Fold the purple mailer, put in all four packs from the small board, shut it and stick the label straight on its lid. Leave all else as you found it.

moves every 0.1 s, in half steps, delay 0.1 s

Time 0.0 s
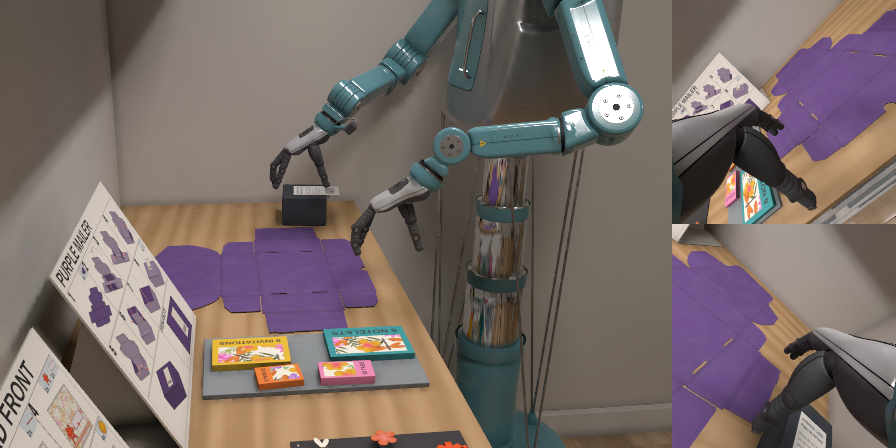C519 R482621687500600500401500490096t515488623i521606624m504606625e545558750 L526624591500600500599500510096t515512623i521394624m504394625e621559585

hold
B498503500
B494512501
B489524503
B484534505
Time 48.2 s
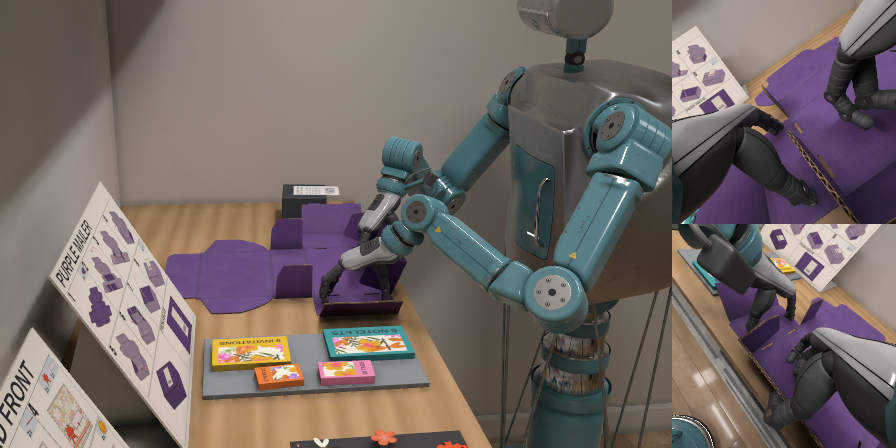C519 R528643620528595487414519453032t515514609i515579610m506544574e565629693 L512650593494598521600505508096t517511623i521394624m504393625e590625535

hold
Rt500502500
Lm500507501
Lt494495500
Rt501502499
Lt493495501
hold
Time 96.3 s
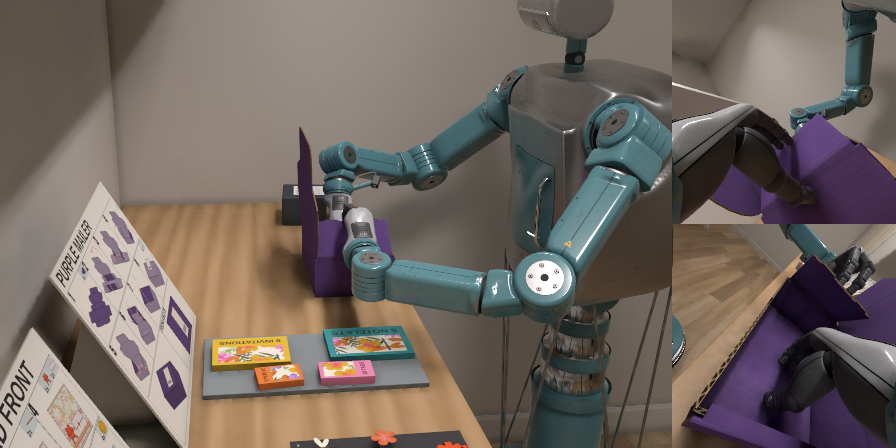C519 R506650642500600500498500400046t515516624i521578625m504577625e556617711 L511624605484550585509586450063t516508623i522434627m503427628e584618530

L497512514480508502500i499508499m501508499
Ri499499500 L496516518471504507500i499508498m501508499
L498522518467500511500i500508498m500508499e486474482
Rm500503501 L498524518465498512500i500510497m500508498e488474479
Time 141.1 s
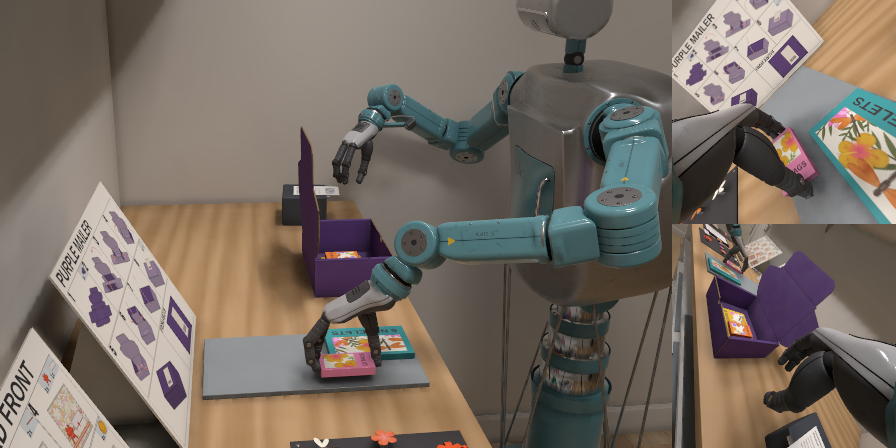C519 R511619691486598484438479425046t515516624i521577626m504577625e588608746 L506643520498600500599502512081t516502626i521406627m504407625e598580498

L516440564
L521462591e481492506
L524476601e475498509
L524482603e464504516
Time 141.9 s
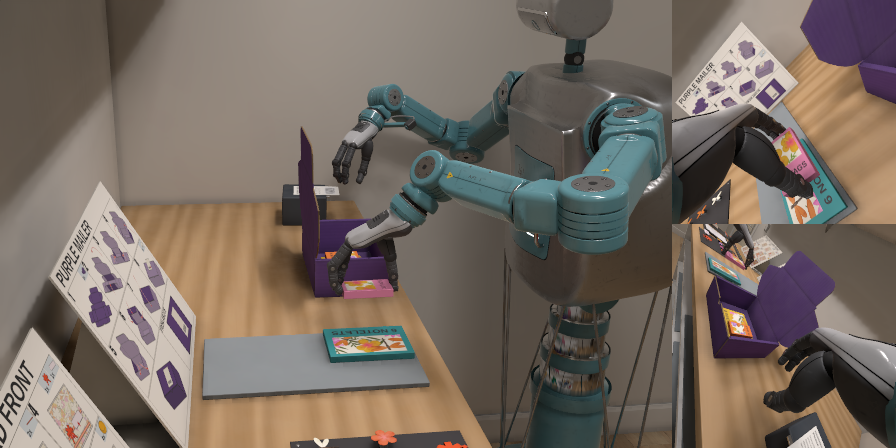C519 R511619691486598484438479425046t515516624i521577626m504577625e588608746 L515627557497600500599503513081t516502625i521405627m504407625e589578502

L518486602
L509492605
L499498606e424508575
L489502605e427506583
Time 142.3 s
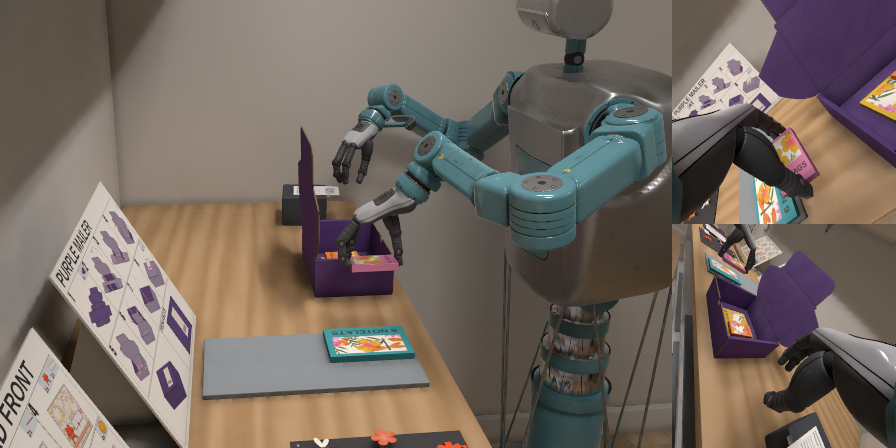C519 R511619691486598484438479425046t515516624i521577626m504577625e588608746 L518625579498600500599502513081t516502625i521405627m504407625e574581512

L483506605t498488502e435508590
L481508605e442510595
L479508604500498500500e450508597
L479508604e458506600
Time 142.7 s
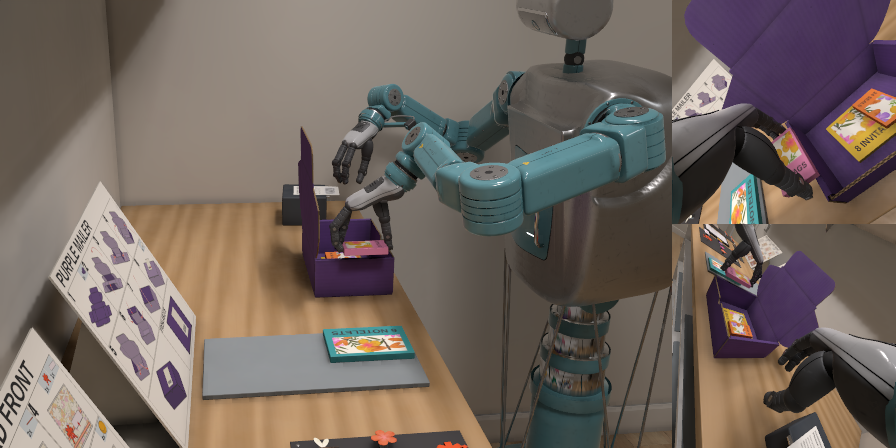C519 R511619691486598484438479425046t515516624i521577626m504577625e588608746 L515626602498600500599502513081t515503626i521405627m504407625e560582531

L479506604
L486504581
L494502540
hold
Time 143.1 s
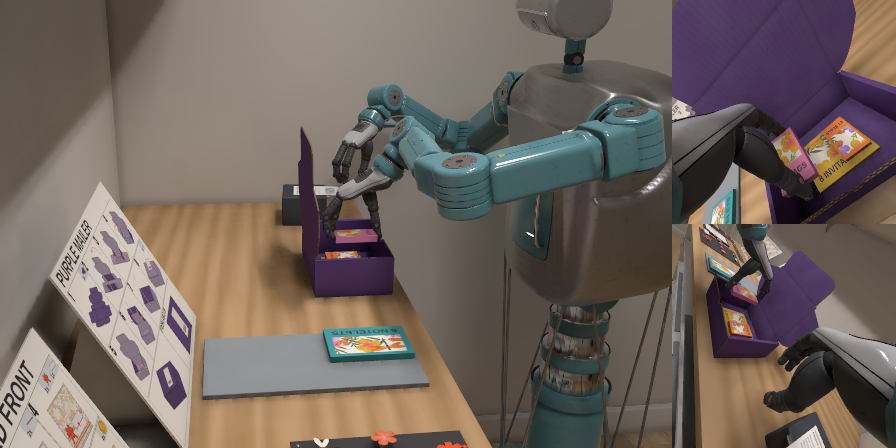C519 R511619691486598484438479425046t515516624i521577626m504577625e588608746 L511627621498600499599502514081t514503626i521405627m504407625e553583552

hold
Lt500488501
L494518499
L486548497
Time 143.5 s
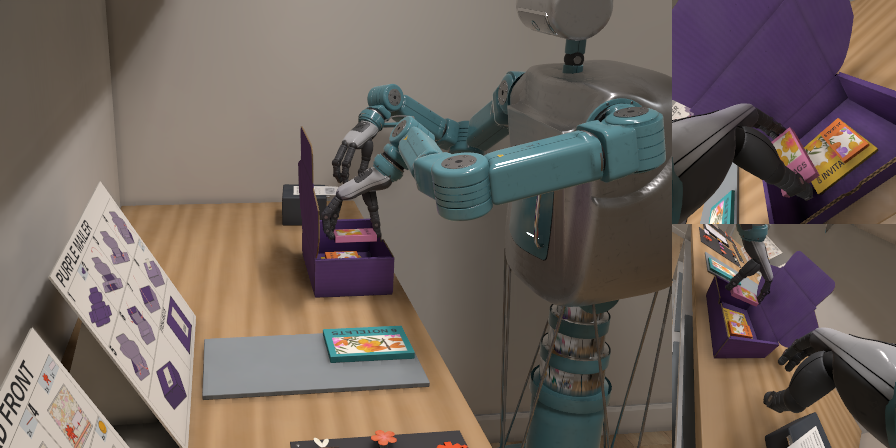C519 R511619691486598484438479425046t515516624i521577626m504577625e588608746 L511628621498600500599502514081t515503625i521405627m504407625e552584553

L486572497
L492580499e510534503
L498568500e510528503
L500544500e508520503
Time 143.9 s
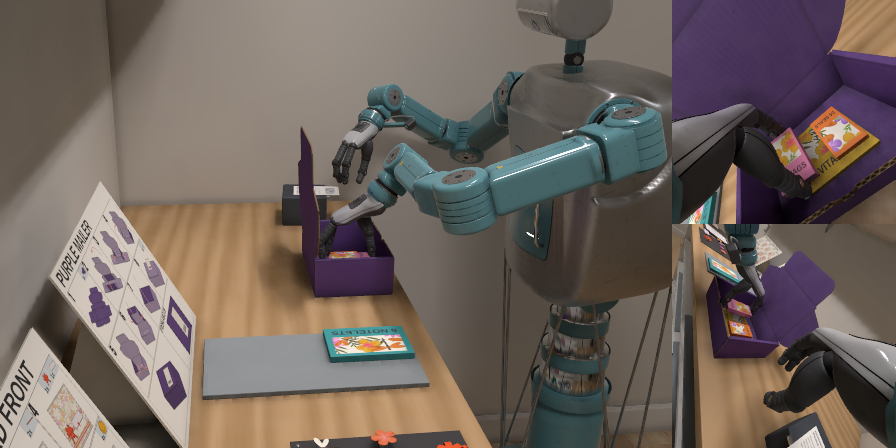C519 R511619691486598484438479425046t515516624i521577626m504577625e588609746 L508643621498600499599502514081t515502625i521405627m504408625e554590554

L500522500e504510500
L500508500
hold
hold
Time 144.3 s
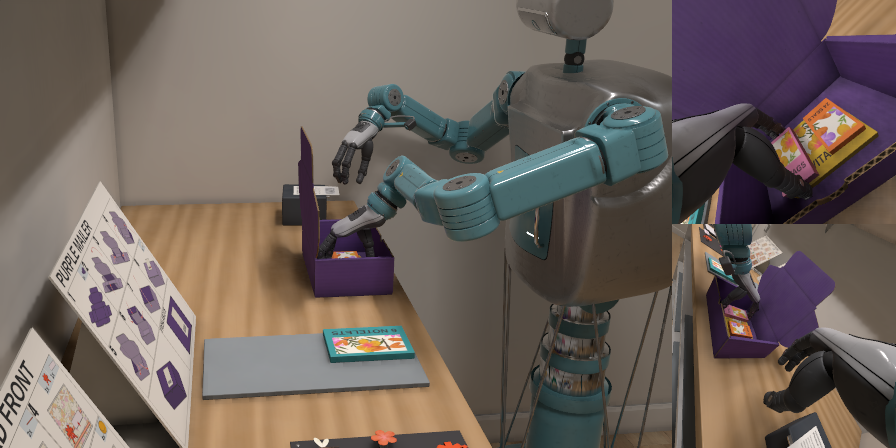C519 R511619691486598484438479425046t515516624i521577626m504577625e588608746 L508647621498600500599502514081t515503625i521405627m504408625e555593554

Lt500494501i500502500m500505500
Lt499500500i500499500m500501500
Lt500501500m500499500
Lt500501500i500498499m500498500
Lt500501500i500497499m500497500
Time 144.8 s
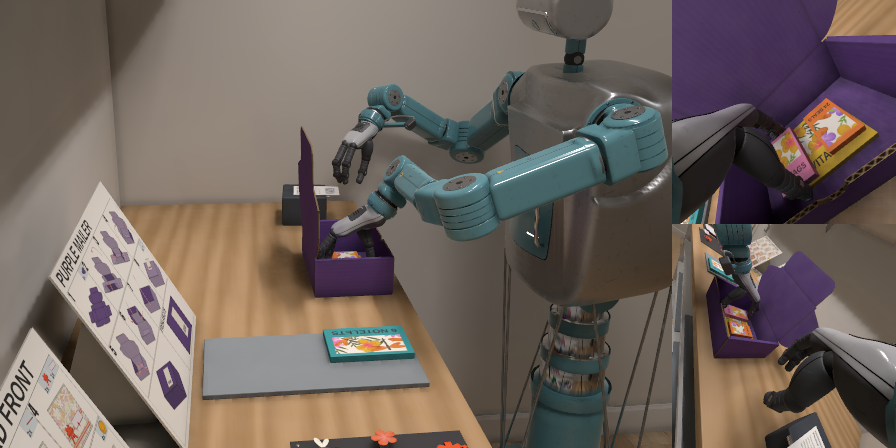C519 R511619691486598484438479425046t515516624i521577626m504577625e588608746 L508647621498600500599502514084t514505625i521405627m504407625e555593554

Lt500502500i500496499m500497500
Lt500509497i500485495m500488500
Lt501510496i500480491m500486498
Lt501507497i500484493
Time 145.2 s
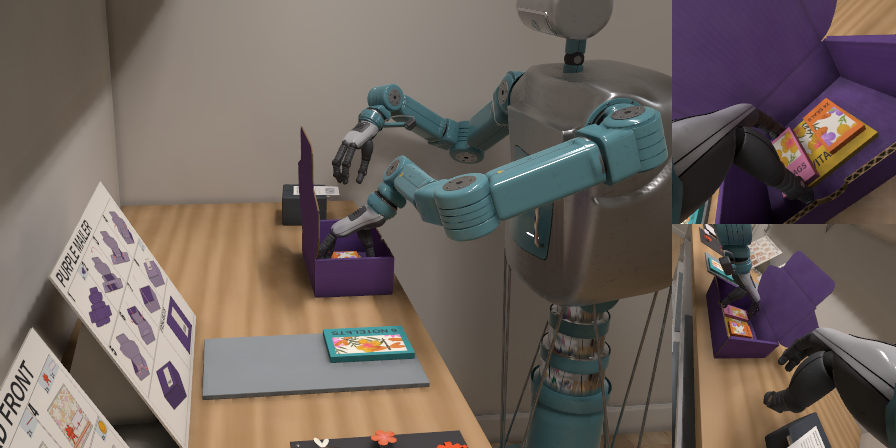C519 R511619691486598484438479425046t515516624i521577626m504577625e588608746 L508647621498600500599502514091t514508624i521401626m504402625e555593554

Li501491496
Li501498499
Li501501500
L502476500i500501500
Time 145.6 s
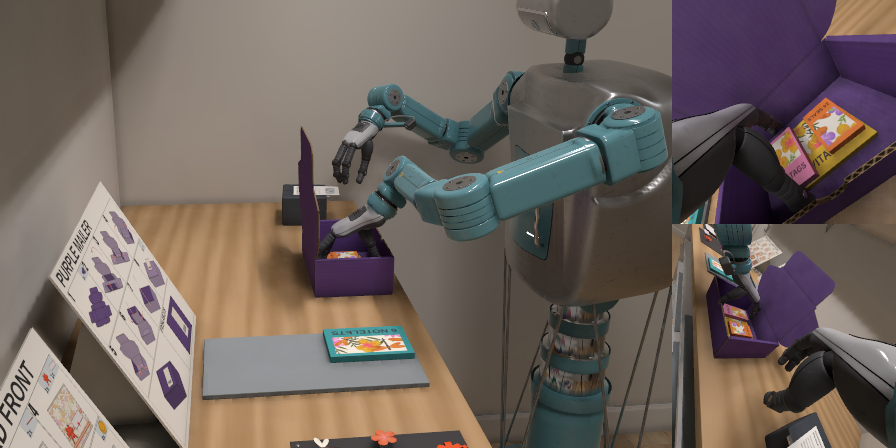C519 R511619691486598484438479425046t515516624i521577626m504577625e588608746 L509647621498600500599502514096t515515621i521390622m504391624e555593554

L506434501
L509408495500502500500
L512404483500508500500e491450471
L514428461500516498500e502456446
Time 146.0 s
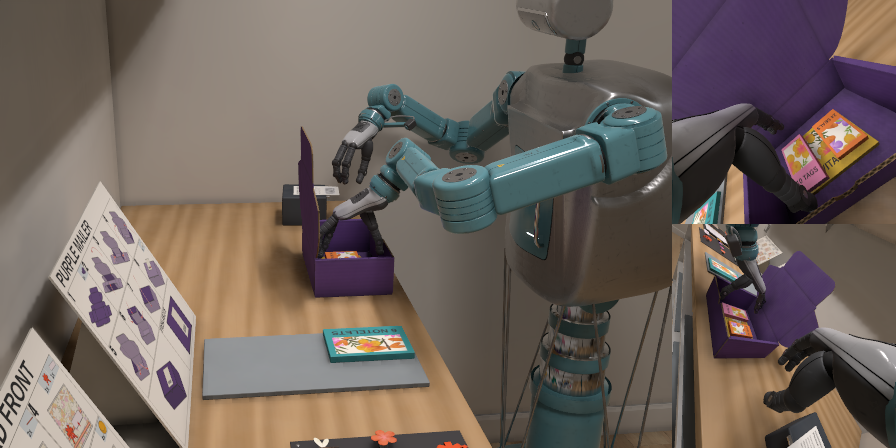C519 R511619691486598484438479425046t515516624i521577626m504577625e588608746 L510635621498600500599502513096t515515621i521395624m504391623e554588552

L516462437500528498500
L516488421500534500500
L516496417500536500500
L516500417500536498500
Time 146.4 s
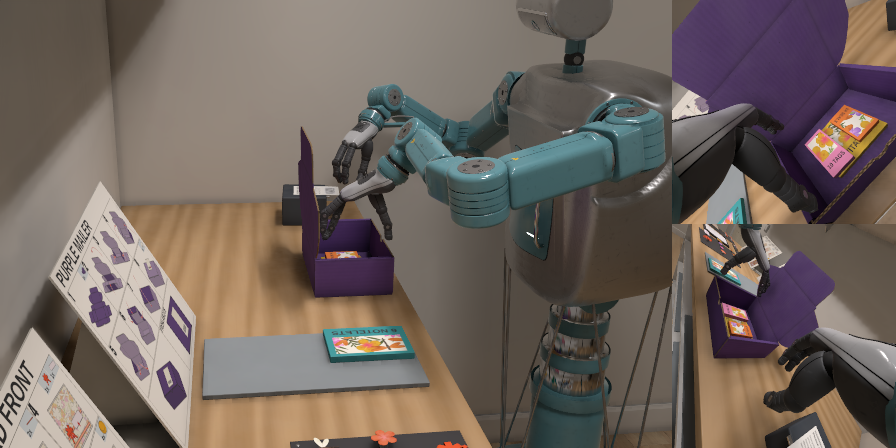C519 R511619691486598484438479425046t515516624i521577626m504577625e588609746 L513625609498600500600502495096t515515621i521395624m504391623e558582536

L517498417500538500500e564482406
L515498417500538500500
L515498417500536500500
L514500421500536498500
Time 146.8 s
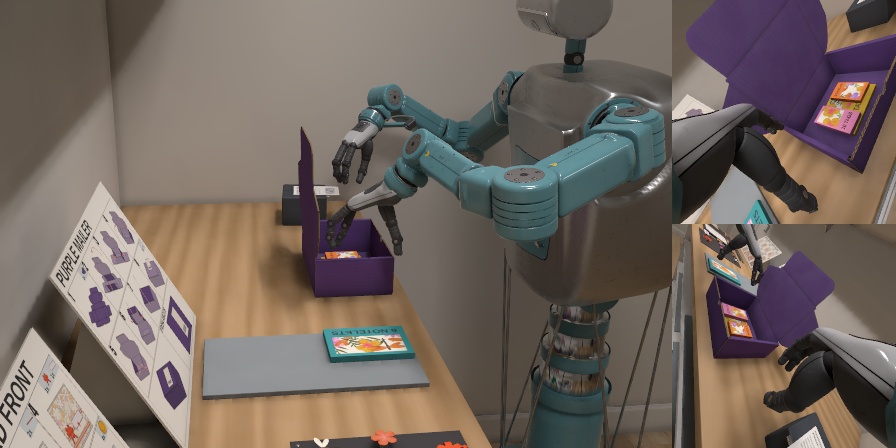C519 R511619691486598484438479425046t515516624i521577626m504577625e589608746 L516625591498600501594503467096t515515621i521395624m504391623e571579515

L512502425500536498500
L505506432500536500500
L500510442500538500500
L497514447498538500500
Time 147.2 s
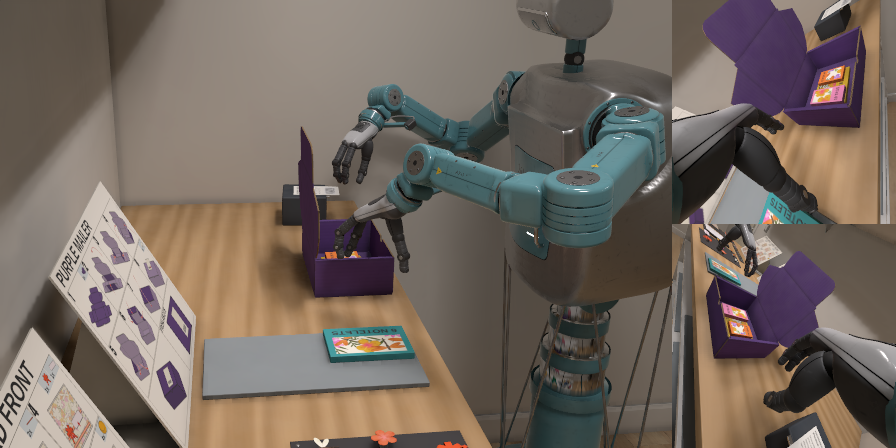C519 R511619691486598484438479425046t515516624i521577626m504577625e589608746 L519625575498600502582502443096t515515621i521395624m504391623e585576503

L495516451498536500500
L493516453500536500500
L493516455500538500500
L495518455498538500500
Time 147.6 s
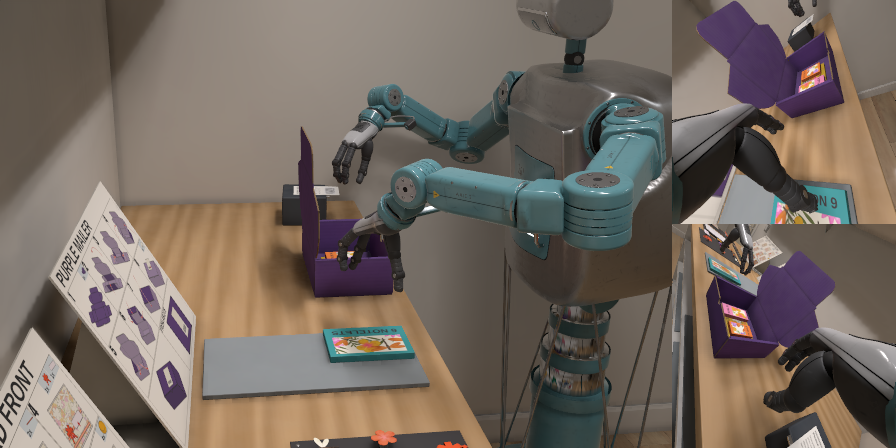C519 R511619691486598484438479425046t515516624i521577626m504577625e588608746 L518628564499600502564502423096t515515621i521395624m504391623e590576501

L495516455498538500500
L493516455500538500500e489504507
L493516455500538500500
L493516455500536500500
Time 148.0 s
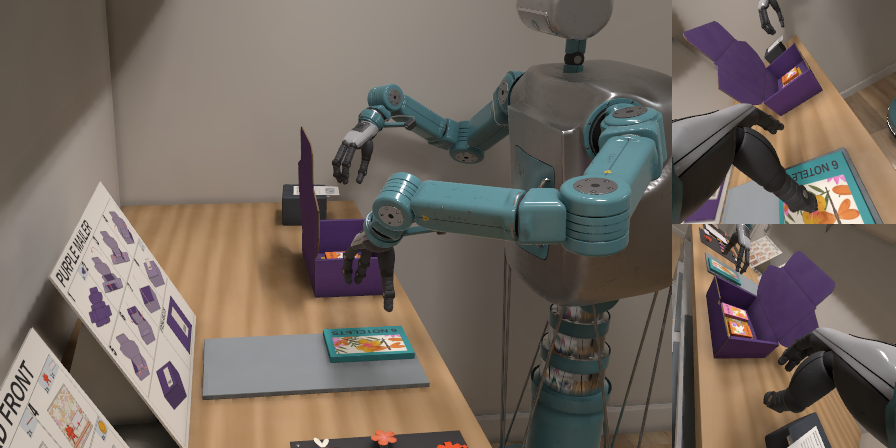C519 R511619691486598484438479425046t515516624i521577626m504577625e588608746 L517632554499600502540502408096t515515621i521395624m504391623e589578502

L495518455498536500500
L496512463498530500500
L498506484
hold
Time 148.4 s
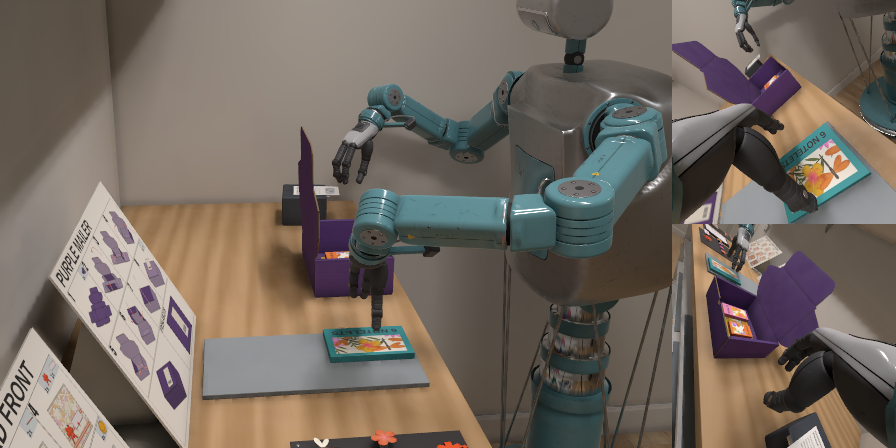C519 R511619691486598484438479425046t515516624i521577626m504577625e588608746 L515635545500600502515502401096t515515621i521395624m504391623e584580505

hold
L500500500
L502516498t500504498i500493496m500497498
L504542498i500493496
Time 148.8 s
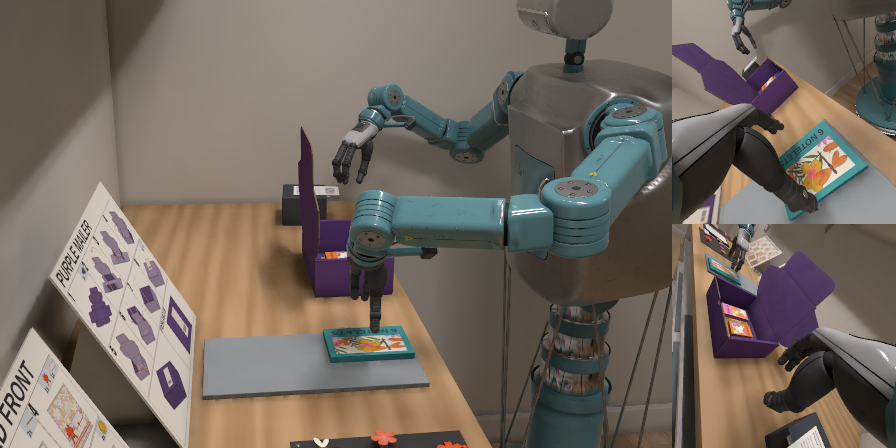C519 R511619691486598484438479425046t515516624i521577626m504577625e588608746 L515635545500600502514502401096t515515621i521395624m504391623e584580505

L506554499m500497499
L502544498
L500532500500500502500
L500528500
